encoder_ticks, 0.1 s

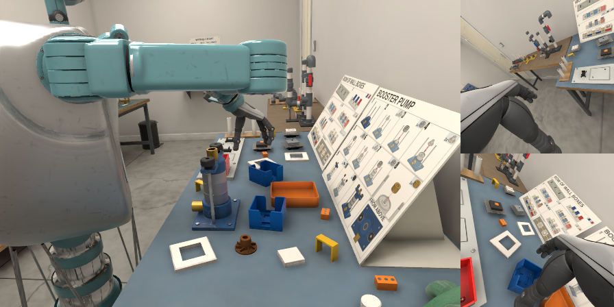R joints 95 27 -97 109 47 -84 95, 522 -80 118, 0 0 -100, 99 -14 0, 93, tips 15 -7 124, 21 101 125, 4 100 125. L joints -27 83 61 120 74 -86 37, 420 470 282, 0 0 -100, -96 -26 0, 96, tips 15 12 123, 21 -106 124, 4 -106 125. Torso joints 276. Base. Camera 6 -797 382, 49 81 -31, 84 -54 -7
3128,2355,940,3293,2580,1087,3132,93,15,-7,124,21,101,125,4,100,125,1745,2989,2744,3415,2894,1070,2471,96,15,12,123,21,-106,124,4,-106,125,276,0,0,2048

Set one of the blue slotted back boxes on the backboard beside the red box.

3122,2421,933,3280,2573,1192,3015,93,15,-7,124,21,101,125,4,100,125,1744,2990,2744,3415,2894,1070,2471,96,15,12,123,21,-106,124,4,-106,125,276,0,0,2048
